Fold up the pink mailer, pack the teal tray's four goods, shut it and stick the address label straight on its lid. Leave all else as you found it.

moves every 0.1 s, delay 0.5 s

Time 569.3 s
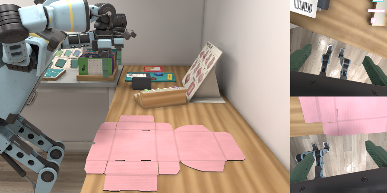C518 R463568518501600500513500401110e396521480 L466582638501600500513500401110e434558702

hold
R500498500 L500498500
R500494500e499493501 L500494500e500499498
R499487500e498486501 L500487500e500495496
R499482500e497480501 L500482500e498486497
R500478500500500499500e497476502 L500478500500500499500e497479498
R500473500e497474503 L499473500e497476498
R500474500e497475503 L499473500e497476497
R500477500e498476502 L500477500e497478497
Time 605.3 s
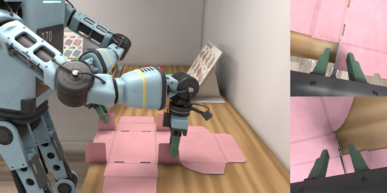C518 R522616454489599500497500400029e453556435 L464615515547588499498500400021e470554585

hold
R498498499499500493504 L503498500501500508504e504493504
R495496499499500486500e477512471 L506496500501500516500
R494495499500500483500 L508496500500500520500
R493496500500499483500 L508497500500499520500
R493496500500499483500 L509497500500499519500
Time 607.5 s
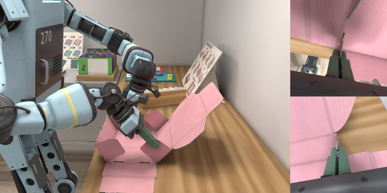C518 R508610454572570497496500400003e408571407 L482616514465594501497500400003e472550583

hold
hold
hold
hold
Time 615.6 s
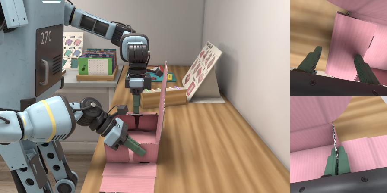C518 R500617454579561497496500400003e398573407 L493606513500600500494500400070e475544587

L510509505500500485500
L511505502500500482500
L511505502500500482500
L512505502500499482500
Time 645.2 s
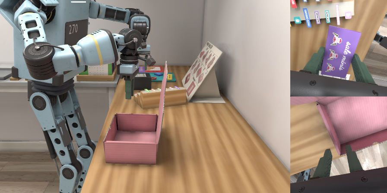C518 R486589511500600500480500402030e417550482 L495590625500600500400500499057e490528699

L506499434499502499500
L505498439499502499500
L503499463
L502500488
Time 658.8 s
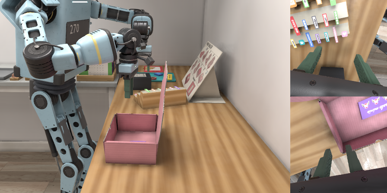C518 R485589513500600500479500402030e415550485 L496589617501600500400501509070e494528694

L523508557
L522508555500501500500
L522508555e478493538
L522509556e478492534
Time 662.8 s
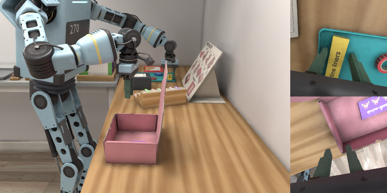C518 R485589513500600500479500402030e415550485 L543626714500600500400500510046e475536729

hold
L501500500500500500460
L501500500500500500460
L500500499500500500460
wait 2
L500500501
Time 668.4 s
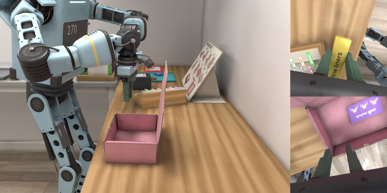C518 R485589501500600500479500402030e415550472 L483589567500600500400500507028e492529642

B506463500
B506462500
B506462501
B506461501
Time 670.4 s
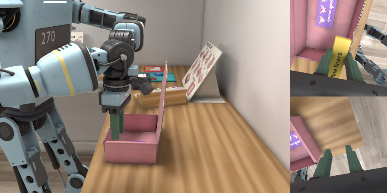C518 R482589426500600500479500402030e411550396 L480589492500600500400500507028e488529567

B501495500
hold
hold
hold
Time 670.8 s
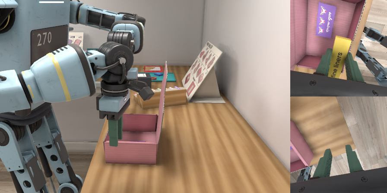C518 R481589418500600500479500402030e411550389 L479589484500600500400500507028e487529560

hold
hold
L500516499
L500531499
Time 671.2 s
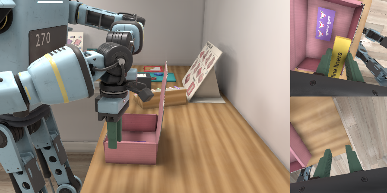C518 R481589416500600500479500402030e411550388 L479589482500600500400500507028e487529559

L499538499
L500537499
L499539500500500500500
L499540500
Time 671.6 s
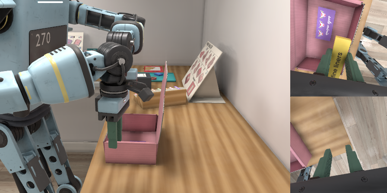C518 R481589416500600500479500402030e411550388 L480590482500600500400500507028e487531559

L500540500e492517496
L500536500
L500526501
L500516501
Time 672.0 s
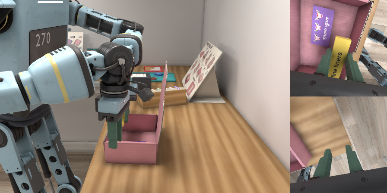C518 R481589416500600500479500402030e411550388 L479606482500600500400500507028e484540558

L500507500
hold
hold
hold
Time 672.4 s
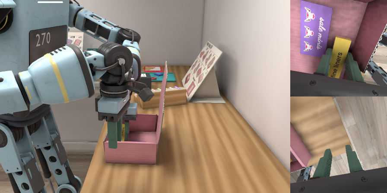C518 R481589416500600500479500402030e411550388 L479623482500600500400500507028e480547556

L500500500500500500514
L500496500
L500481500
L501464500
L501457502
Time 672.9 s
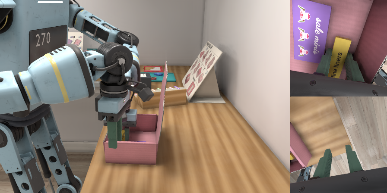C518 R481589416500600500479500402030e411550388 L479626482500600500400500507028e480548556

L501457505e511476508
L503460516501498500500
L506464527500496500500
L508473541500495501500
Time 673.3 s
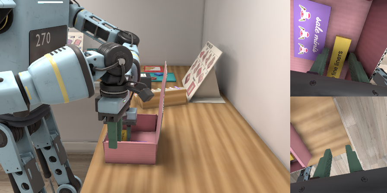C518 R481589416500600500479500402030e411550388 L479620482500600500400500507042e482544557

L510480550500494501500
L511485554501493500500
L511487555501493500500e500488554
L511488555500494501500e496487555
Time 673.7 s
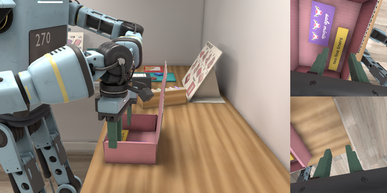C518 R481589416500600500479500402030e411550388 L480602487501600500400501505042e487535565

L510489551500494501500
L506493532
L502497511501499500500
hold
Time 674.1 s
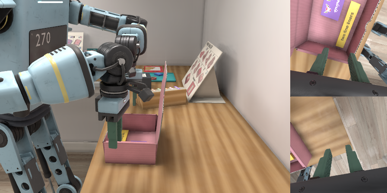C518 R481589416500600500479500402030e411550388 L485593508501600500400501495042e489530588

hold
hold
B500502500
B499505500
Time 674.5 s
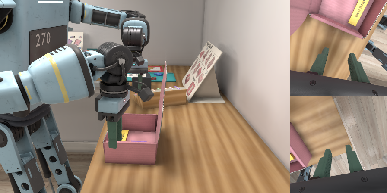C518 R481589417500600500479500402030e411550388 L489589525500600499401500489042e487527603

B498509500
B498512500
B498516500
B497519500
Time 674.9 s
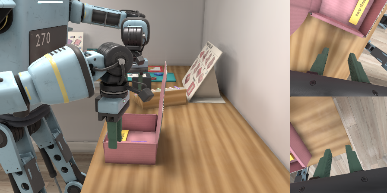C518 R481589416500600500479500402030e411550388 L489589525500600500401500489042e487527602

B497522500
B496524500
B496527500
B495530500
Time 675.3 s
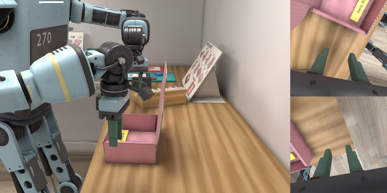C518 R481589421500600500479500402030e412550393 L489589529500600500401500489042e488527607

B495532500
B495533500
B494535500
B494537500
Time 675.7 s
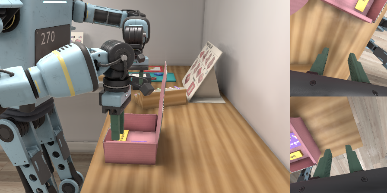C518 R482589431500600500479500402030e412550404 L490589539500600500401500489042e488527618

B494538500
B494539500
B494539500
B494538500
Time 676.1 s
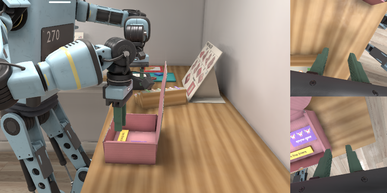C518 R483589445500600500479500402030e413550418 L490589554500600500401500489042e489527633

B494538500
B494538501
B494537501
B494536500
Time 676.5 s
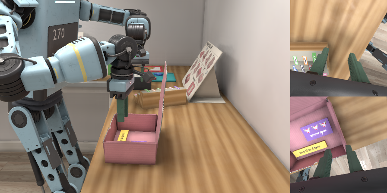C518 R484589462500600500479500402030e414550436 L491589571500600500401500489042e490527650

B494534500
B495532500
B496530500
B496528500
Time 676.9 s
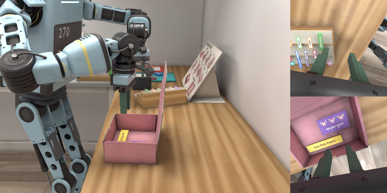C518 R485589479500600500480500402030e415550452 L492589588500600500401500489042e490527667

B496526500
B496523500
B497519500
B497516500
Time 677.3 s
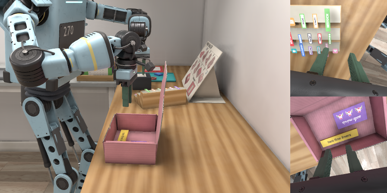C518 R485589494500600500479500402030e415550467 L493589603500600500401500489042e491527681

B498513500
B499510500
B499506500
hold
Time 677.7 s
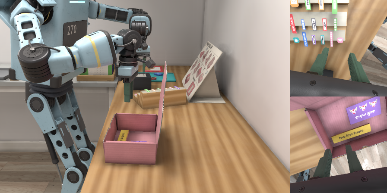C518 R486589505500600500479500402030e416550477 L493589614500600500401500489042e492527691

hold
hold
hold
hold
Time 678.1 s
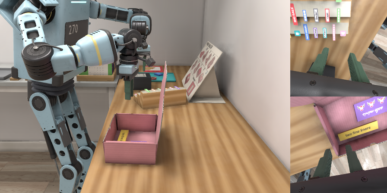C518 R486589510500600500479500402030e416550482 L494589619500600500401500489042e492527696

hold
hold
hold
L505504525500497500500
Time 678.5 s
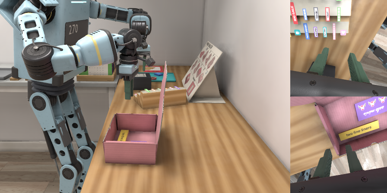C518 R486589510500600500479500402030e416550481 L493589619500600500401500489042e492527696

L510507551500494500500
L512509562500492500500
L512509561500493500500
L512509559500493500500
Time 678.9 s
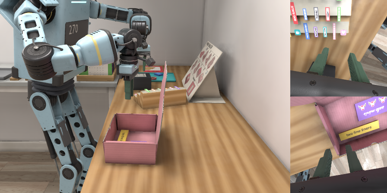C518 R486589510500600500479500402030e416550482 L493589619500600500401500489042e492527696

L512508559500493500500e468491543
L512508560500493500500
L513508560500492500500
L512510560500492500500
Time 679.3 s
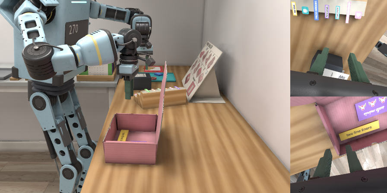C518 R486589510500600500480500402030e416550482 L499593643500600500402500479042e482527717

L512508559500493500500
L512508560500493500500
L512509559500493500500
L512509560501493500500
